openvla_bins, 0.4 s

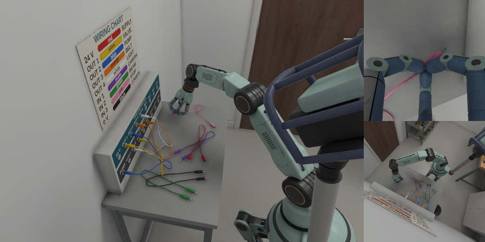R -26 -43 1272, -37 77 53, -65 -62 45, 5, tips 0 -8 133, 10 6 129, -8 7 133. Base. Camera 829, -2 -77 -64

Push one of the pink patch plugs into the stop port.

125 97 129 128 151 167 0 128 129 127 128 128 128 129 128 128 128 128 128
